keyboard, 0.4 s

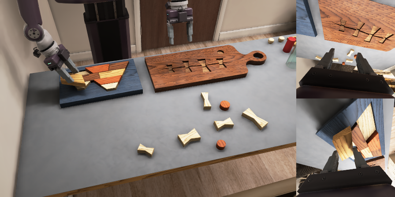R -316 720 766, 42 90 -8, 18 0 98, 46. L 130 637 888, 9 92 -39, 97 0 23, 68. Base. Camera 828, -1 75 66, 100 1 0

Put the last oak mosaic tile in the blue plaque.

R> a1 r1 w2 x10 L> a1 r1 w2 B -42 -34 0.0
